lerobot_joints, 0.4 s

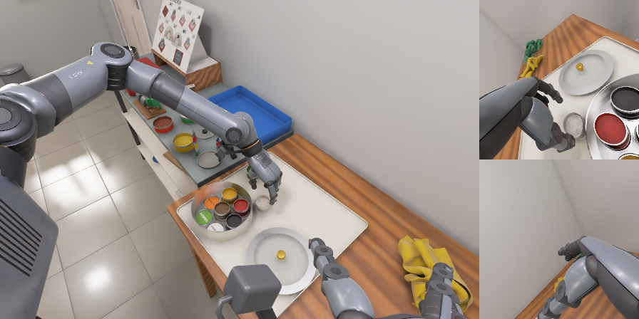R joints 28 66 -3 127 -128 61 -73, 563 -125 1261, 49 76 -43, 84 -55 -1, 96, tips 17 -13 122, 29 106 123, 6 107 125, -18 107 121. L joints 57 76 -80 97 112 -32 -41, 571 280 887, 0 0 -100, -55 83 0, 41, tips 17 -7 124, 27 -85 125, 6 -44 75, -13 -40 66. Torso joints 726. Base. Camera 411 -214 1543, 13 70 -70, 97 -23 -5
{"right_j1.pos": 28.1, "right_j2.pos": 65.6, "right_j3.pos": -3.4, "right_j4.pos": 126.6, "right_j5.pos": -128.3, "right_j6.pos": 61.4, "right_j7.pos": -73.0, "right_grip.pos": 100, "right_thumb_x.pos": 16.8, "right_thumb_y.pos": -12.7, "right_thumb_z.pos": 121.9, "right_index_x.pos": 29.1, "right_index_y.pos": 106.0, "right_index_z.pos": 123.5, "right_middle_x.pos": 5.6, "right_middle_y.pos": 107.0, "right_middle_z.pos": 124.6, "right_ring_x.pos": -18.0, "right_ring_y.pos": 106.8, "right_ring_z.pos": 121.1, "left_j1.pos": 56.7, "left_j2.pos": 75.8, "left_j3.pos": -79.7, "left_j4.pos": 96.7, "left_j5.pos": 111.6, "left_j6.pos": -31.5, "left_j7.pos": -41.0, "left_grip.pos": 43, "left_thumb_x.pos": 16.9, "left_thumb_y.pos": -7.0, "left_thumb_z.pos": 123.7, "left_index_x.pos": 27.1, "left_index_y.pos": -85.4, "left_index_z.pos": 125.1, "left_middle_x.pos": 5.6, "left_middle_y.pos": -43.5, "left_middle_z.pos": 74.7, "left_ring_x.pos": -13.1, "left_ring_y.pos": -40.4, "left_ring_z.pos": 66.4, "t1.pos": 726.1, "forward.pos": 0.0, "left.pos": 0.0, "turn_left.pos": 0.0}

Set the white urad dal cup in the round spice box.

{"right_j1.pos": 28.0, "right_j2.pos": 65.6, "right_j3.pos": -3.3, "right_j4.pos": 126.6, "right_j5.pos": -128.3, "right_j6.pos": 61.5, "right_j7.pos": -73.0, "right_grip.pos": 100, "right_thumb_x.pos": 16.8, "right_thumb_y.pos": -12.7, "right_thumb_z.pos": 121.9, "right_index_x.pos": 29.1, "right_index_y.pos": 105.9, "right_index_z.pos": 123.5, "right_middle_x.pos": 5.6, "right_middle_y.pos": 107.0, "right_middle_z.pos": 124.6, "right_ring_x.pos": -18.0, "right_ring_y.pos": 106.8, "right_ring_z.pos": 121.1, "left_j1.pos": 56.3, "left_j2.pos": 75.5, "left_j3.pos": -79.7, "left_j4.pos": 96.4, "left_j5.pos": 111.4, "left_j6.pos": -31.2, "left_j7.pos": -41.2, "left_grip.pos": 43, "left_thumb_x.pos": 16.6, "left_thumb_y.pos": -7.1, "left_thumb_z.pos": 123.7, "left_index_x.pos": 26.8, "left_index_y.pos": -85.6, "left_index_z.pos": 125.1, "left_middle_x.pos": 5.6, "left_middle_y.pos": -43.5, "left_middle_z.pos": 74.6, "left_ring_x.pos": -13.3, "left_ring_y.pos": -40.6, "left_ring_z.pos": 65.9, "t1.pos": 726.0, "forward.pos": -0.1, "left.pos": 0.0, "turn_left.pos": 0.0}
